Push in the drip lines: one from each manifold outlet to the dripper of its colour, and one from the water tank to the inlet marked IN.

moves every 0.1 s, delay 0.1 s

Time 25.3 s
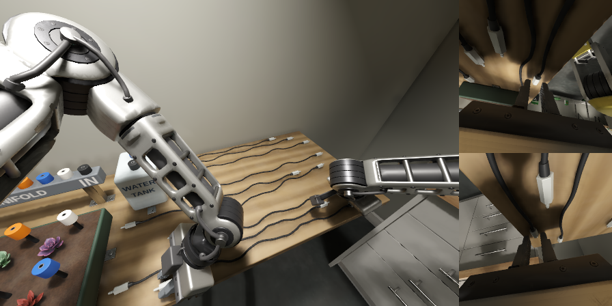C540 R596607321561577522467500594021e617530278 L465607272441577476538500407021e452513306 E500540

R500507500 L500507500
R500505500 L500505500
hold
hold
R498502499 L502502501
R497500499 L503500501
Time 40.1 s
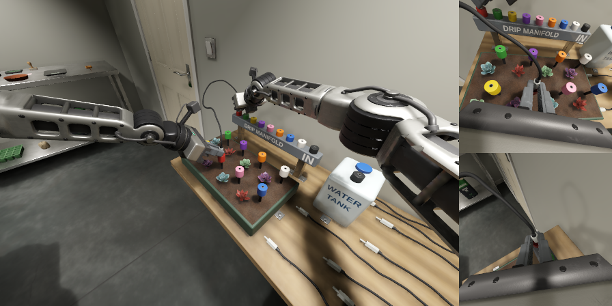C539 R510571412473564572594500535012e559532310 L493579349566563540550501414011e399518293 E500540

R500514499496500499500 L499511500
R500510499497501499500 L499508500497499502500
R500506500 L499504500498500501500
R500502500498500500500 L499501500
R500498500500500500500 L500498500499500500500
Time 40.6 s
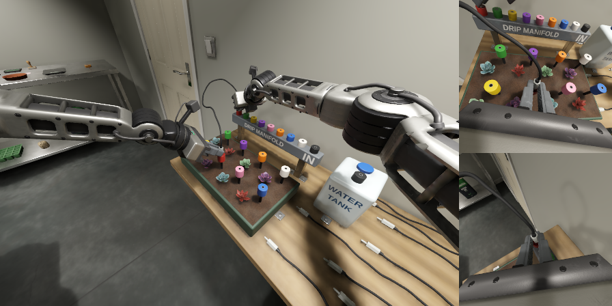C540 R510571411474564572594500535012e559531309 L493579348567564539550500414011e399518291 E500540

L500497500
hold
hold
R500498500501500500512 L500497500501500500513
hold
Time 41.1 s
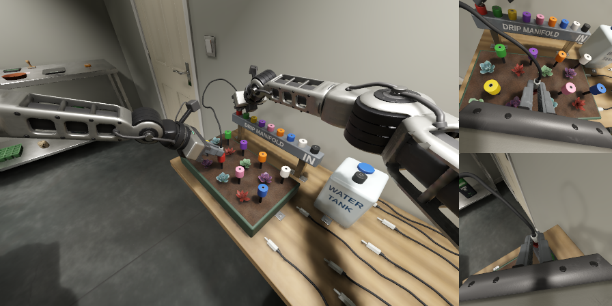C540 R510571411473564572594500535024e560531309 L493578347567564539550500414022e399518291 E500540

R500500500500500500500
R500502500
R500501499 L498501499
R502498496 L496498498
R503493492 L492493495
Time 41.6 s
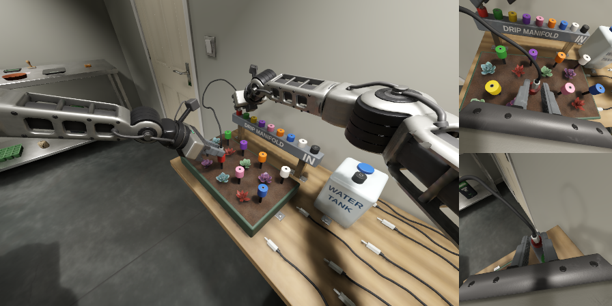C540 R510570411473564572594500535024e561530309 L492577347566564539550500414024e398517290 E500540

R505488486 L488488493
R507482479499499499500 L484483490499500501500
R510478473498497498500e530476492 L481478487498501503500
R511474468496494496500 L479472486498502505500
R512470463494492494500 L478468485497502507500e487487480
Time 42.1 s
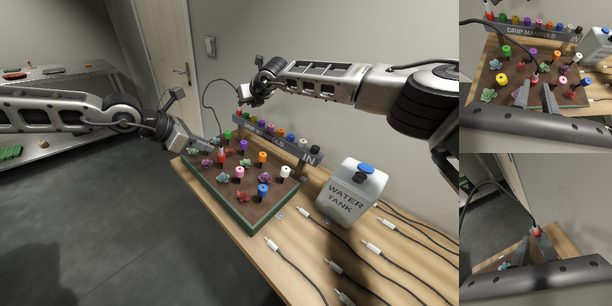C540 R515560399473567569592498539024e576519305 L484566341564567537549500413024e390515281 E500540

R512469460493490493500 L479468485496502509500e491483482
R513473459492489492500 L481471484496503510500
R514480458491488491500 L483477486495504511500
R513486457491487490500 L486483487495504511500
R513492457490486490500 L488489488495504512500
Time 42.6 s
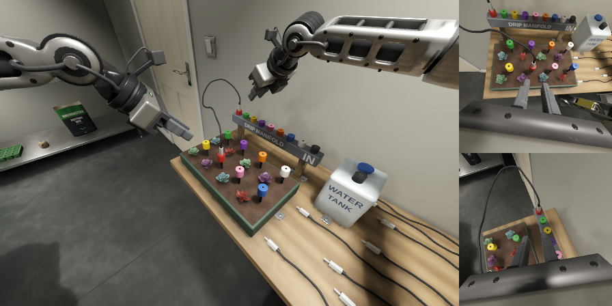C540 R521548379472578556583491555024e587511299 L474553334554579529545502411024e387509275 E500540

R514496457490486490500 L489492489495503512500
R514498457490486490500 L489494489495503512500
R514498457490486490500 L489494489495504512500
R514497457490486490500 L489493489495504512500
R514497457490486490500 L489493488495504512500
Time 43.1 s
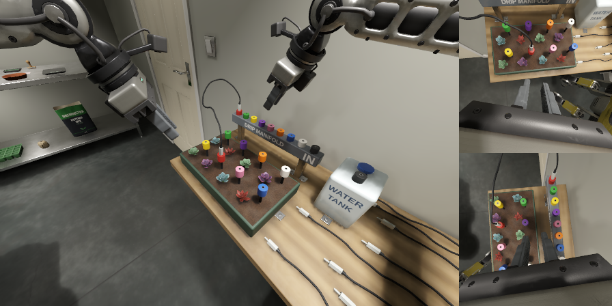C540 R530545354477592533563489577024e597507291 L468549327535592517537503407024e391502275 E500540

R515497457490486490500e509492489 L489493488495504512500
R515496457490486490500e509492489 L489493489495503512500
R515496457490486490500e508493490 L489493489495503512500
R515497457490486490500 L488493489495504512500
R514497459490487490500 L489493489495504512500
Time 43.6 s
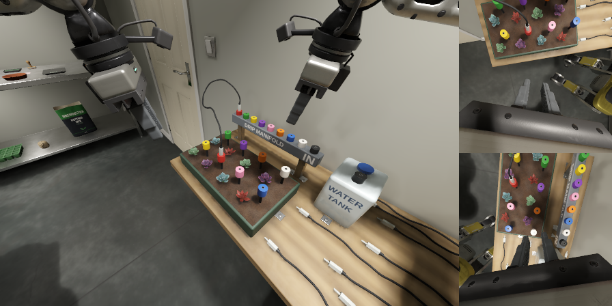C540 R538544331489599512540493591024e602503285 L462545321515599506530502405024e395496276 E500540

R513496462491488491500 L490493490495503511500
R511497470493490493500 L492495492496503509500
R508498480495493495500 L495497495498502506500
R504499490 L497498497499501503500
R501500496498499499500
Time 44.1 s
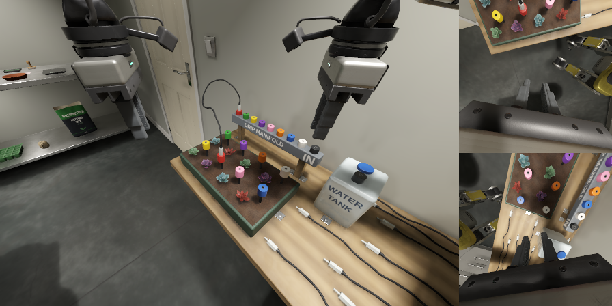C540 R543542318499600502526499597024e604503282 L458542317501600501526500403024e398493276 E500540

hold
R499500500
hold
B500500498
B500500491
B500500482
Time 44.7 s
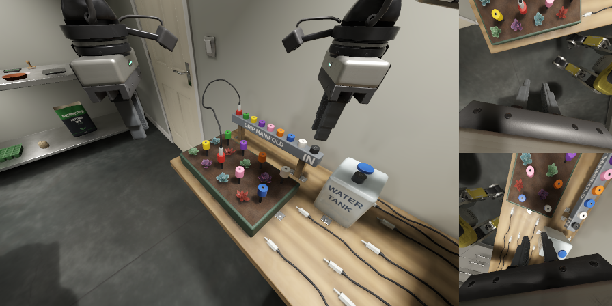C540 R543542317500600500526500597024e604502282 L458542317501600500526500403024e398492276 E500540

B500500472
R501500500 L501500500 B500500463
B500500454
R501500500 B500500447
L501500500 B500500440
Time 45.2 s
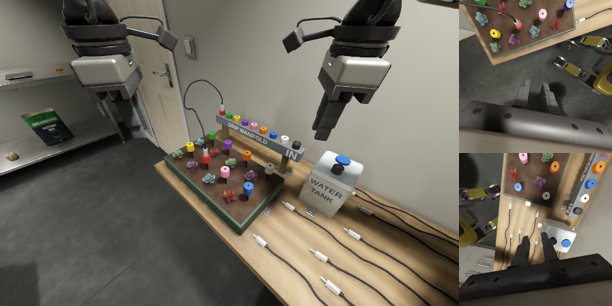C540 R543542317500600500526500597024e606502280 L458542317501600500526500403024e399492278 E500540

B500500433
R501500499 B500500427
B500500423
B500500421
L500500500 B500500419
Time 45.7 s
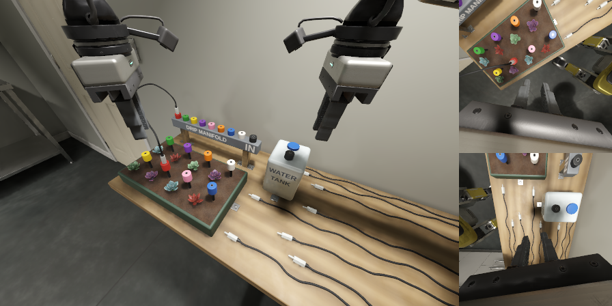C540 R543542317500600500526500597024e607503279 L458542317501600500526500403024e400492279 E500540

B500500418
B500500418
B500500419
L500500500 B500500422
B500500426
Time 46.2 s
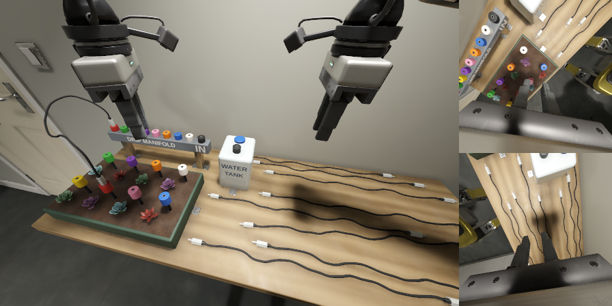C540 R543542317500600500526500597024e606503279 L458542317501600500526500403024e400492279 E500540

B500500431
B500500437
B500500443
B500500451
R499500501 B500500459
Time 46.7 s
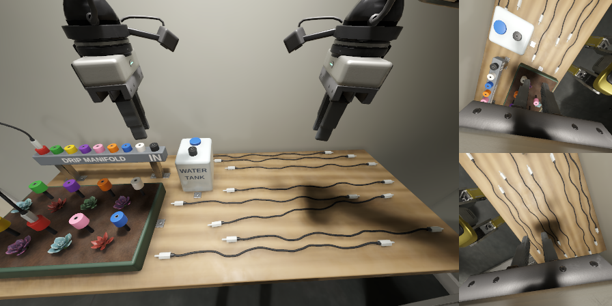C540 R543542317500600500526500597024e606503280 L458542317501600500526500403024e399492278 E500540

B500500468
L499500500 B500500478
B500500487
R499500500 L498500499
hold
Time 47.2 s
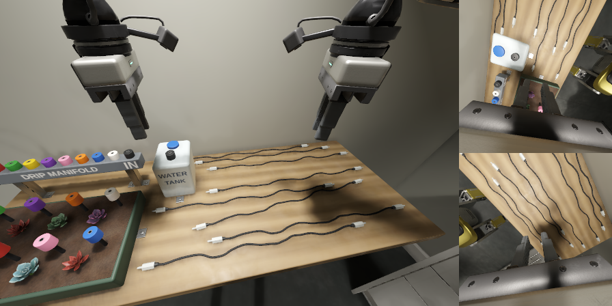C540 R543542317500600500526500597024e604502282 L458542317501600500526500403024e398492276 E500540

L500500500
Le502497498
hold
L500500500
hold
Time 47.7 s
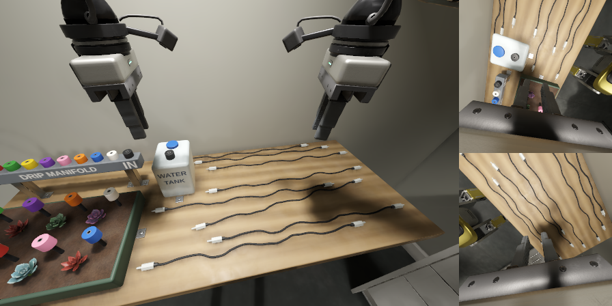C540 R543542317500600500526500597024e604502282 L458542317501600500526500403024e398491276 E500540

hold
R504504499500499498496 L500504497500500502497
R509509498500498496500 L499509493499500504500
R516517495499495493500 L498517487498501507500
R523525493499493489500 L498524481498502510500
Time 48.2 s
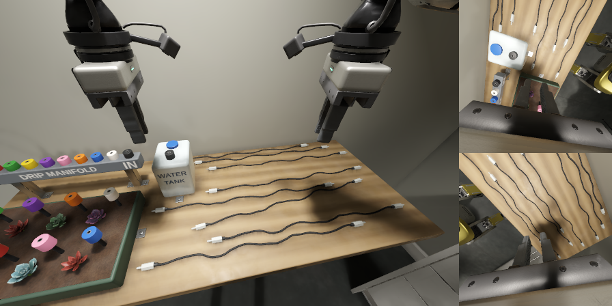C540 R547546316505600500522499597020e606504282 L458546314495600499526500403021e399491276 E500540

R529531492500492486500 L497530477497502513500
R533533492500491485500 L496534474497502515500
R534534491499490485500 L496535473497502516500e520495513
R534534491499490484500 L497534473496502516500e524494515
R534534491499490484500e507505494 L496534473496502515500e528497518
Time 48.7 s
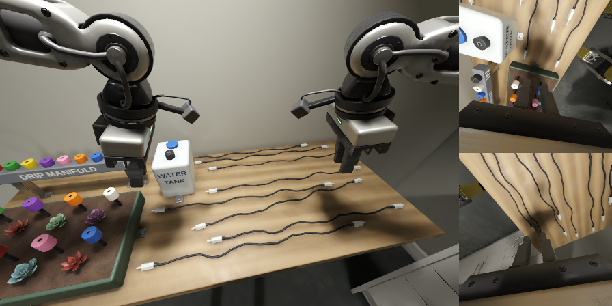C540 R564563312532595502505496600020e611510280 L456563301468595494522501402021e408489282 E500540

R533533492499491485500e506501493 L496534473497502515500
R532533492500491485500e506506495 L497534474497502514500
R531534492500491486500e505512498 L498534475497501513500
R528535493499492488500e506515499 L498535477497501512500
R525535494500494490500e505518500 L498535479498501510500
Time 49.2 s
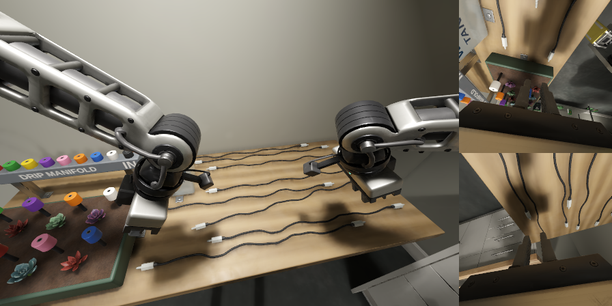C540 R580582308555583509487498599020e614515277 L454582287445583490518501402021e426493295 E500540

R521533494500495492500e505521500 L498533483498501508500
R517529495500496493500 L499529486498501506500
R512521497500497496500 L500521490499501503500
R507512498500499498500 L500513494500500502500
R503505499500500499500 L500506497500500501500
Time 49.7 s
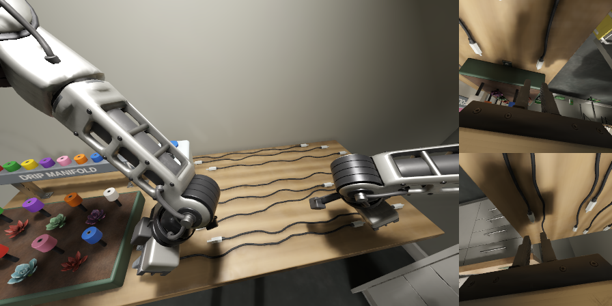C540 R589595306563577512481500598020e616523277 L453595280437577489517500401021e439503302 E500540

hold
hold
hold
R500503500 L499503500
R500508500500501500500 L499508500500499500500
R500515499500503500500 L499514500
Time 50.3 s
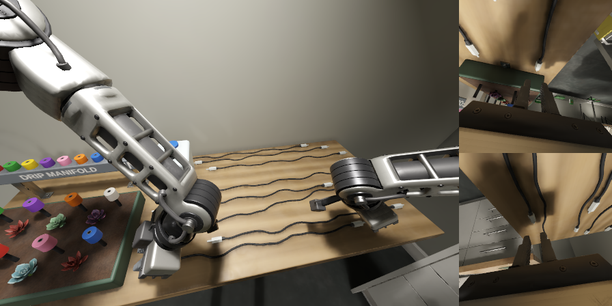C540 R589597306563577512481500598020e616524278 L453597280437577489517500401021e440504303 E500540

R500519499500504500500 L499519501500498500500
R500519499500503500500 L500519501500498499500
R500517500500502500500 L500517500
R500514500 L500513500
R500510500 L500510500e496514504
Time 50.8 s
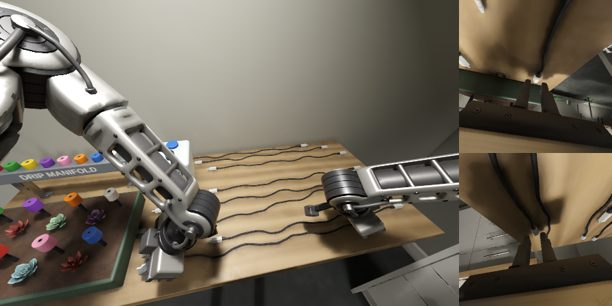C540 R589606305564577509486500599020e613528282 L453606280437577488519500402021e442511305 E500540

R499506500 L500507500e494514503
R499504500 L500505500e494512502
R500502500
hold
R500502500500500500480 L500502501500500500479
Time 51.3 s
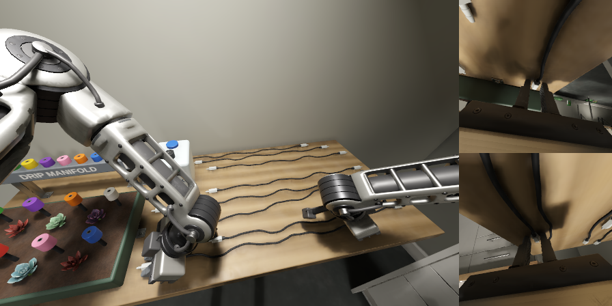C540 R589608306564576509486500599020e613529283 L453608280437577488519500402021e440515307 E500540

hold
hold
hold
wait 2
R500498501 L500498501
R498493501 L501493501
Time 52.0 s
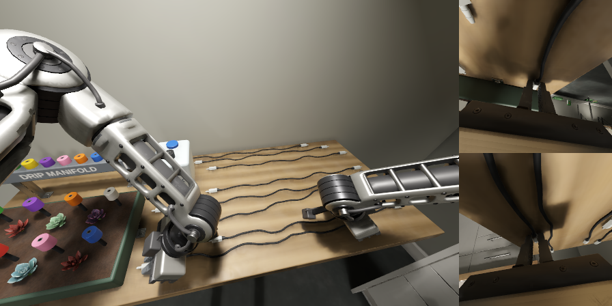C540 R589608305564576509486500599012e613529283 L453608281437576488519500402012e440515307 E500540

R496484500 L503484501
R494477499500501501500 L505477501500500499500
R492473500500501503500 L506473503500500497500
R490471501500502506500e505484491 L504471505501499494500
R488471503501503510500 L502471509502499490500
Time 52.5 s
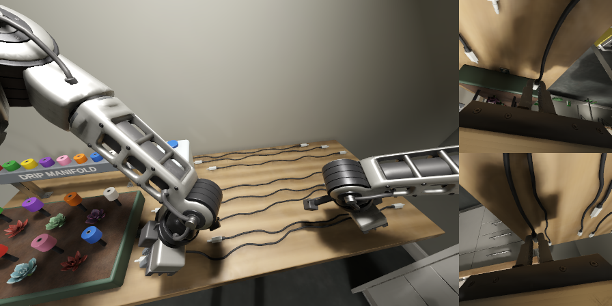C540 R585596305560580508488499599012e614523279 L455596282441580488520500402012e434506303 E500540

R486471504501504514500 L500472512503499487500
R484473505501504516500 L500472513504499484500
R483473505501505518500 L500472514504499483500
R481473506501505518500 L500473516504499483500
R479473506501505518500 L501474517504499483500
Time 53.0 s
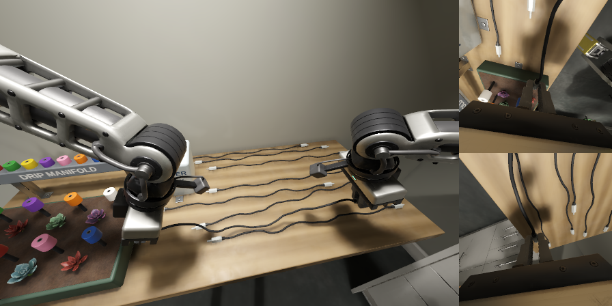C540 R576581308535594506497495600012e620519270 L456581289467594493522501402012e409497289 E500540

R477474506501505518500 L502474519504500483500
R475474507501505518500 L503474519504500483500e466503471
R474474507501505518500 L504474520504499482500
R473474507501505518500 L505474520504499482500
R473474507502505518500e501494496 L504474520504499483500
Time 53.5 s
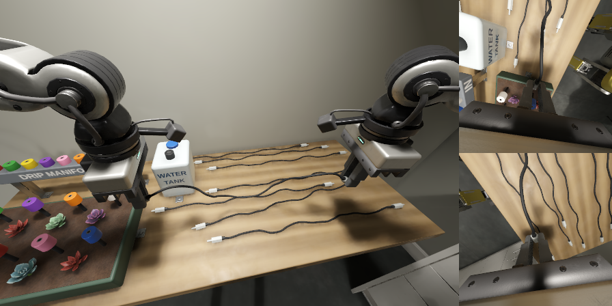C540 R563566311503600506508494599012e621516267 L457566299499600500523501403012e391500274 E500540

R473474507502505519500e501494495 L504473520504499483500
R474473507501505519500 L505473520504499482500
R474473507501505518500 L504473520504499482500
R473472508501504518500 L504472520504499483500
R473472507501504518500 L504472520504499483500
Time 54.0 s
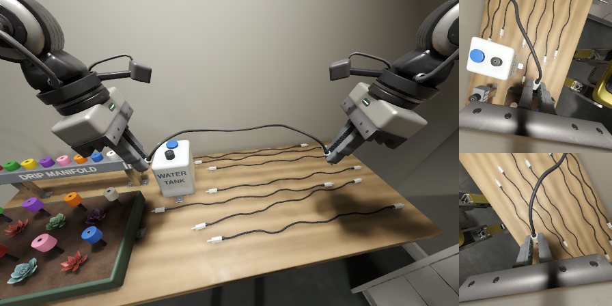C540 R550553315473596509518495598012e621515266 L459553309528596507525500403012e384506267 E500540

R476474506501505517500 L504474518504499484500
R480478506501504515500 L503478516504499486500
R485484505501503511500 L503484511503499490500
R491490503501502507500 L502490507501500493500
R496495501 L501495503
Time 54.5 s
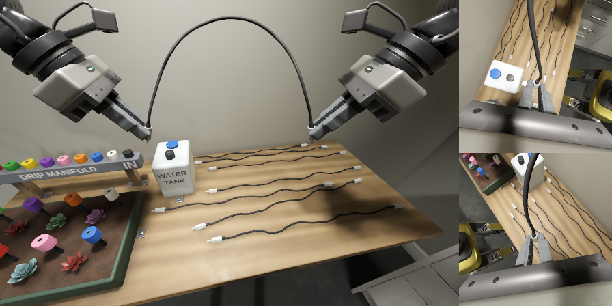C540 R539541318449585514526500597012e621514267 L461541317551585513526500403012e380510264 E500540

hold
L500500500
hold
hold
hold
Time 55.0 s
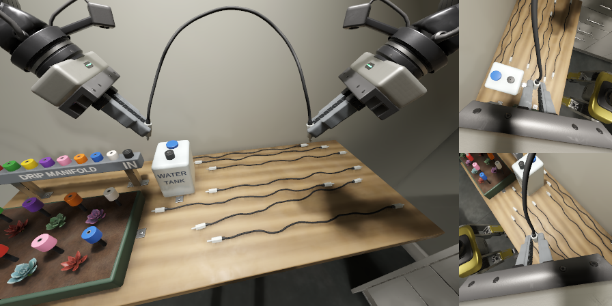C540 R539541318449585514526500597012e621515267 L461541318551585513526499403012e380510264 E500540

hold
B500500502
B500500507
B500500517
B500500528
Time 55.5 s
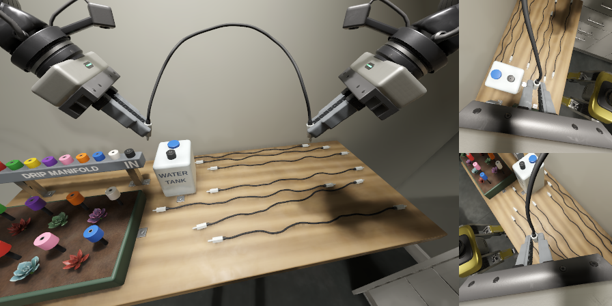C540 R539541318449585514526500597012e621515267 L461541318551585513526499403012e380510264 E500540

R499500500 L499500500 B500500538
B500500546
R499500500 B500500554
L499500500500499500500 B500500562
B500500569
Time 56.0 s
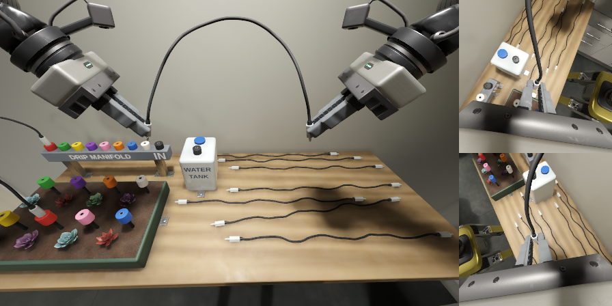C540 R539541318449585514526500597012e622514264 L461541318551585513526499403012e381510266 E500540

R499500500 L499500499 B500500574
B500500577
B500500580
B500500581
B500500581
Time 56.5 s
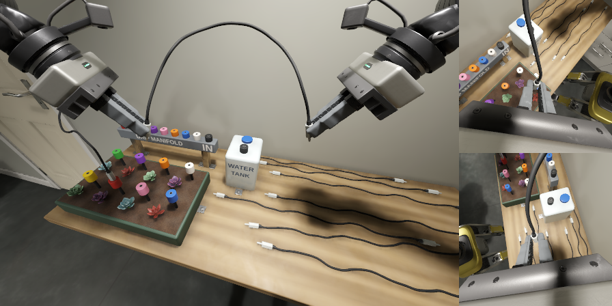C540 R538541318449585514526500597012e620514267 L461541317551585514527499404012e380511263 E500540

B500500580
B500500577
B500500573
B500500568
B500500561
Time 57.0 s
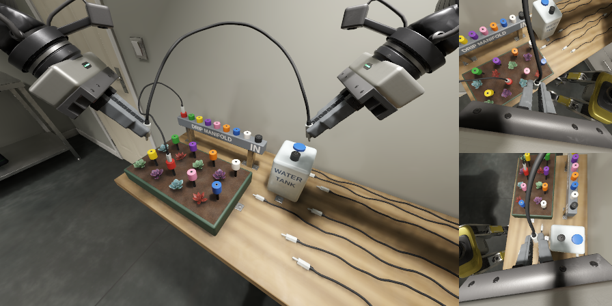C540 R538541318449585514526500597012e621514267 L461541317551585514527499404012e380511263 E500540

B500500554
R501500500 L501500500 B500500546
B500500537
B500500527
B500500517
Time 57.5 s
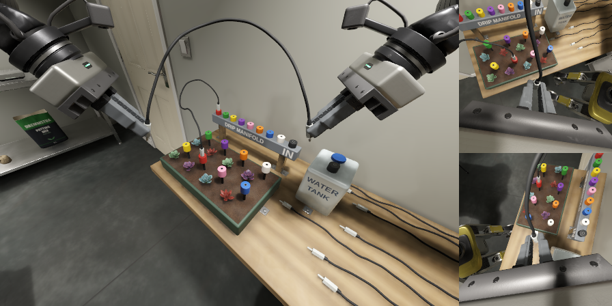C540 R539541318449585514526500597012e621514267 L461541317551585514527499404012e380511263 E500540

R501500500 L501500501500501500500
hold
hold
hold
hold
R497501506500502501500 L501502504500499499500
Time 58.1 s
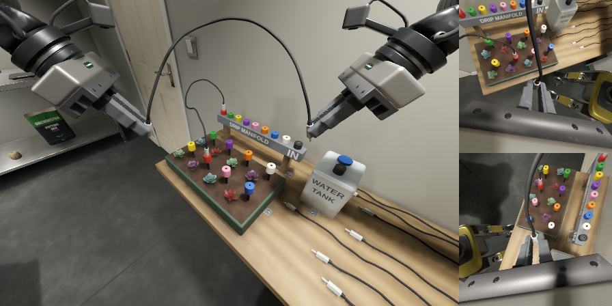C540 R539541318449585514526500597012e621515267 L461541318551585513526499403012e380510264 E500540

R494503515501504502500 L503504510501498498500
R489506528502507503500 L505508520502496497500
R484508539503510504500 L508511528502495496500
R480509548504513505500 L509514535502493495500
R478510553504515505500e480494526 L510515538503492494500
